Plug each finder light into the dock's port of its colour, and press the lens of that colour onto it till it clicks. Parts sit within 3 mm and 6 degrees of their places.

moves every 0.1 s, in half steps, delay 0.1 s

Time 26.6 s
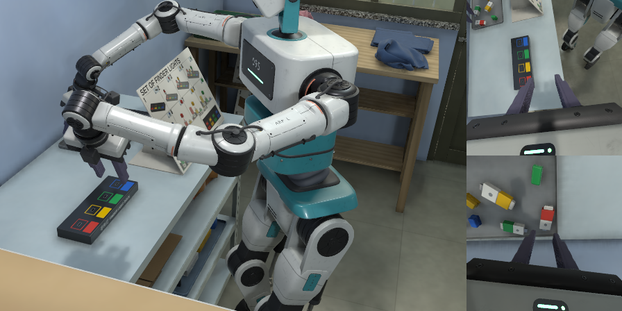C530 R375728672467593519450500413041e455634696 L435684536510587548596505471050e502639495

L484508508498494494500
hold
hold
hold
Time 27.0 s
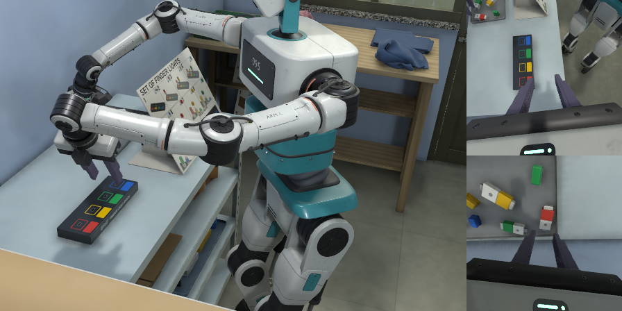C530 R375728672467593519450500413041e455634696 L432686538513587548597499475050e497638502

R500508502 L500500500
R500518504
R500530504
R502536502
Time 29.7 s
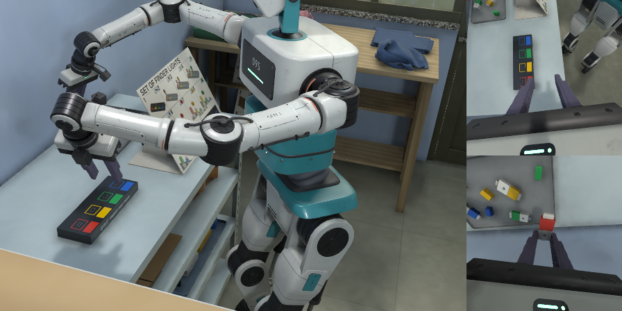C530 R376709671468593518449499414029e457626698 L432686538513587548597500475050e498638502

R553480393490534486500
R555488391488534486500e473488442
R555494389486534486500e477488442
R553496389484534488500
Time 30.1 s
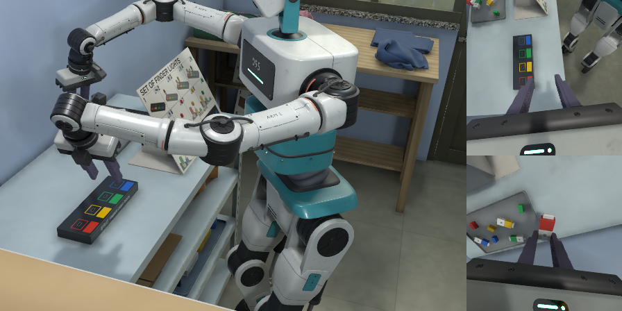C530 R388702646483597517428500431029e452623687 L432686538513587548597500475050e498638502

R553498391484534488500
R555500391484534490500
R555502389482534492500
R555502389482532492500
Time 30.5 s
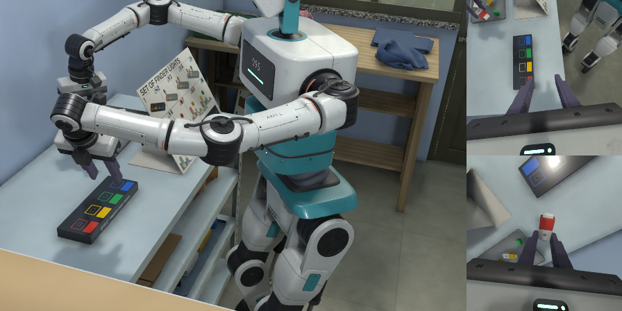C530 R399701625494599510414501449029e448622675 L432686538513587548597500475050e498638502

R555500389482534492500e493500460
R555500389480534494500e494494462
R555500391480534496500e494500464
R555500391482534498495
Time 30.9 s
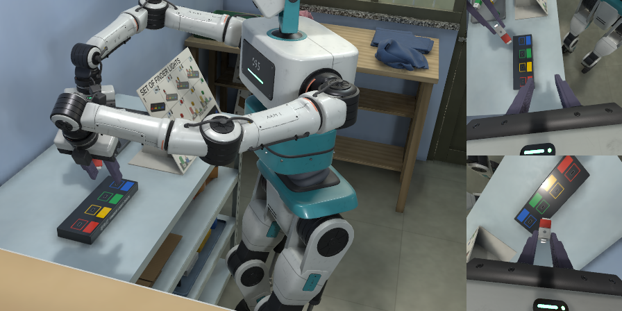C530 R412701597502600496403501476021e446622666 L432686538513587548597500475050e498638502

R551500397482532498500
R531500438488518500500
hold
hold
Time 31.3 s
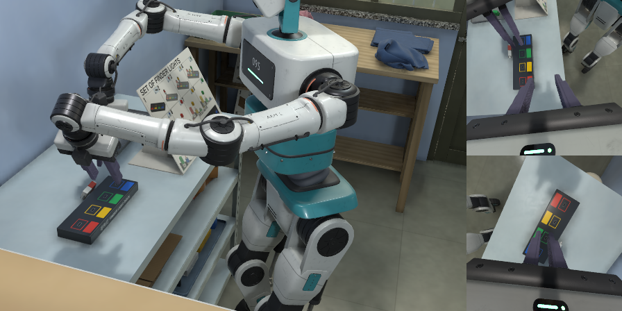C530 R422702578501599485400500496016e445623659 L432686538513587548597500475050e498638502

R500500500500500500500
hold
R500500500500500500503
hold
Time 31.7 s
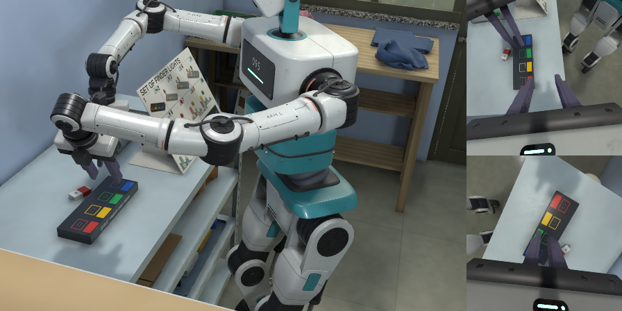C530 R423701577500599485400500497016e445623658 L432686538513587548597500475050e498638502

R500500500500500500534
R494502504500504500500 L502500500500494500500
R482504512500512500500 L504500500500488500500
R470508520500522500500 L506500500500480500500
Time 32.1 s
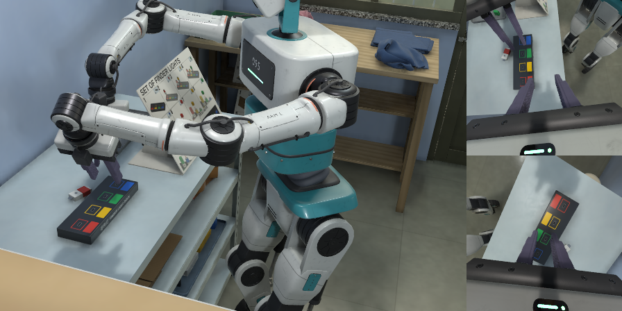C530 R422702578500599484400500498042e445623659 L432686538512587548597500477050e498638501

R460512523502528500500 L510500502500472500500
R448514531502536500500 L514500500500462500500
R440516537502544500500 L516500500502456500500
R433518541500546500500 L514500502502458500500
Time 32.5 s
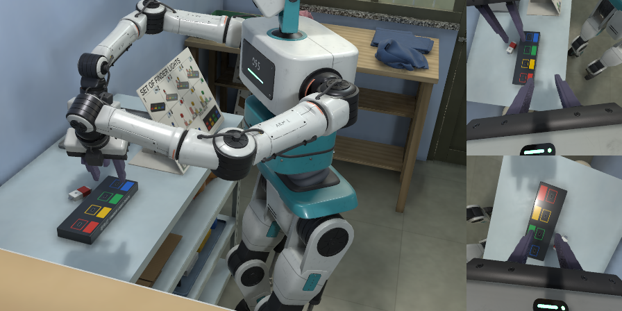C530 R415703582498599485401500515050e445624661 L434686538504587549600500493050e506641491

R431520541500546500500 L514500502502462500500
R438532537502544500500 L510498502502470500500
R446550533502540502500 L508500500500476498500
R464564522500526502500 L504500500500484498500
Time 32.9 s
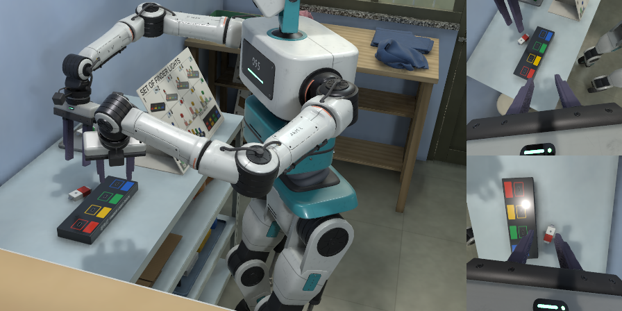C530 R400708591494599487412501548050e444628661 L437686538488587548597500524050e516643482

R486572510 L504500500500490500500
R498566500
R500552498
R500536500
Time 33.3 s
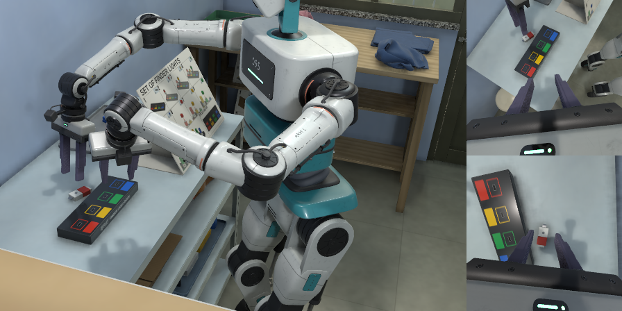C530 R394722595492599489421501561050e444635659 L438686538482587546594500535050e518643480

R500524500
R500512500
hold
hold
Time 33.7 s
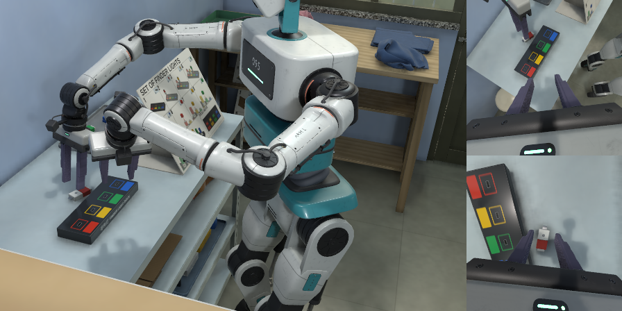C530 R394729594492599489421500561050e444638658 L438686538483587547594500535050e518643480

R498510500
R498520500
R500530500502502500500
R500534498
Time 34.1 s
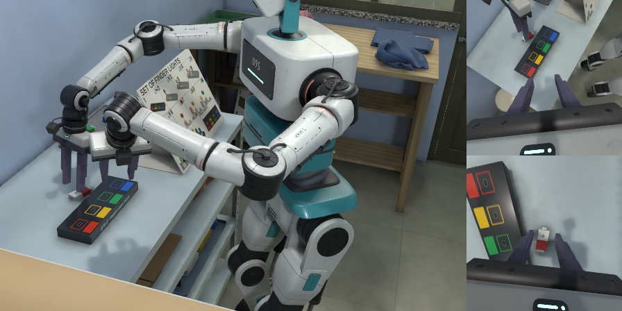C530 R394731595492599489421500561050e444640658 L438686538483587547594500535050e518643480

R502532498500502500500
R500526500
R500518500
R500510500
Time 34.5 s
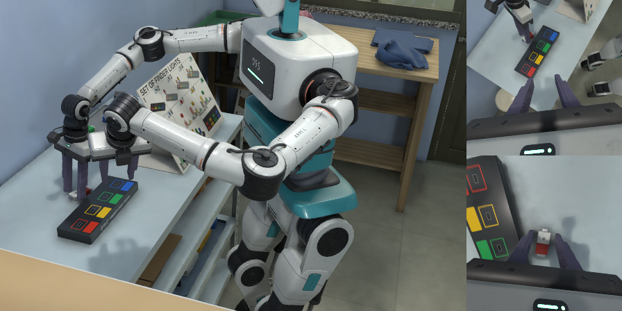C530 R394738595492599490422500562050e445644655 L438686538483587547594500535050e518643480

R500506500
R500502500
hold
R500500498500500500468
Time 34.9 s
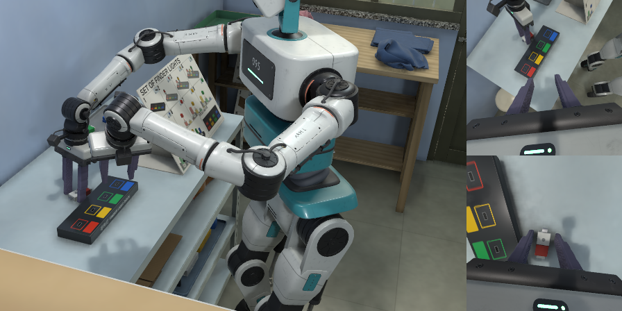C530 R394740595491599489422500562050e445645655 L438686538483587547594500535050e518643480

R500500500
hold
hold
hold
hold
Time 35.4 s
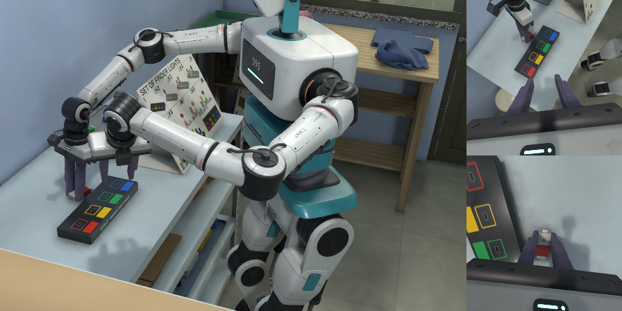C530 R394740595491599489422500562029e445645655 L438686538483587547594500535050e518643480

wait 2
R500482500
R500462500e496472506
R500438500
R500420500
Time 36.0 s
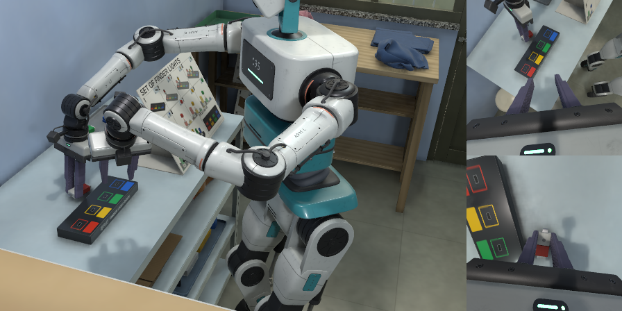C530 R394736594491599489422500562029e444642656 L438686538483587547594500535050e518643480

R500402500
R502392498502504498500
R510400490504516496500
R518420478506528492500
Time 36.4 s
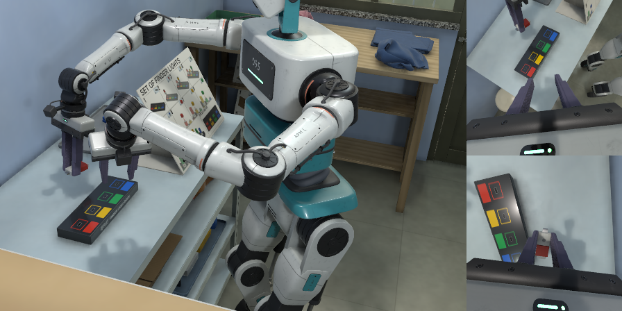C530 R394715594491599490422500563029e444631660 L438686538483587547594500535050e518643480

R528448466510542488500
R533470460512552486500
R535484458510556484500
R537490458508556484500
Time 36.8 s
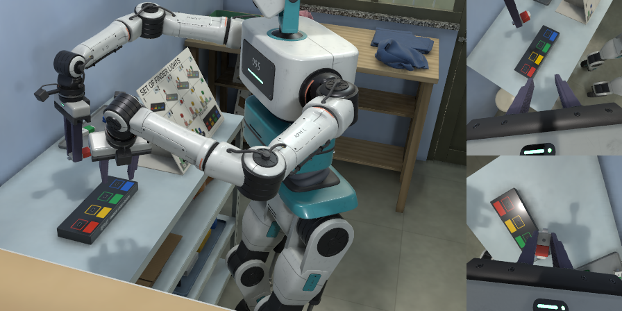C530 R400703588497600498445500583029e445624650 L438686538483587547594500535050e518643480

R537496458506554482500
R537498458504554482500
R537500458502556482500
R537500458502556482500
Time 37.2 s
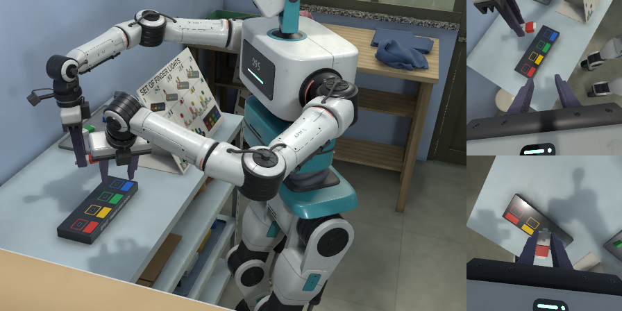C530 R408701579511599501484501599029e447626637 L438686538483587547594500535050e518643480

R535500458500556482500
R535500458496556482500
R537502460494556482500
R537500458492556482500e494498524
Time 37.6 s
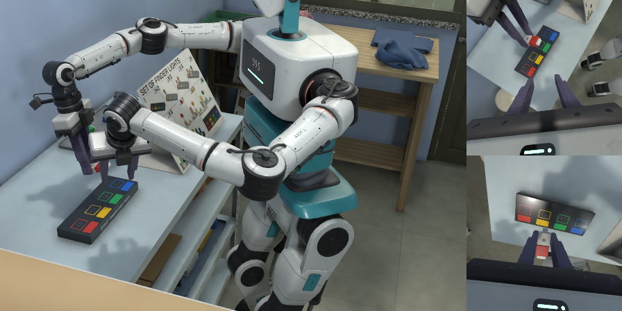C530 R416701569524597494527500596029e448629631 L438686538483587547594500535050e518643480

R537500458490556484500
R537498458488556484500
R537500458486558486500
R535500460486556488500
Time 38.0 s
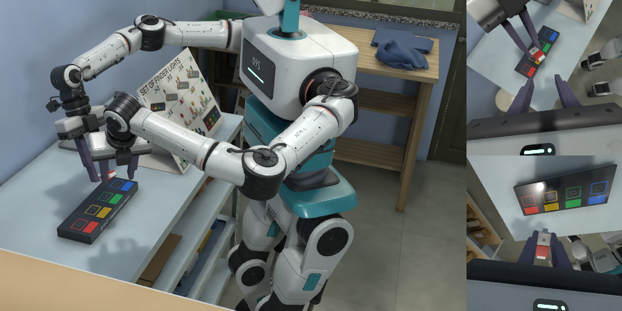C530 R424701560529593476564500577029e446629639 L438686538483587547594500535050e518643480

R532498464486550488500
R526498468486542490500
R520500476490532494500
R516502482492524496500
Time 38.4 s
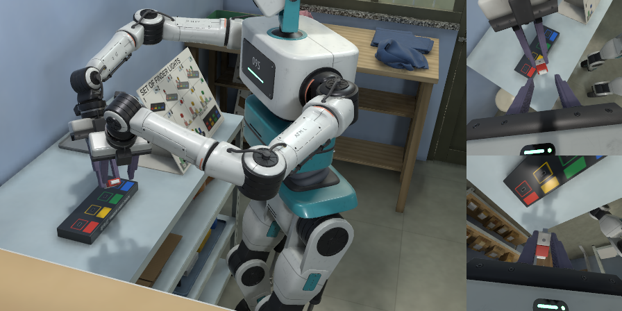C530 R431701552523587456588500547029e444628649 L438686538483587547594500535050e518643480

R510504488496516498500
R504504494498508498500
hold
R500502500
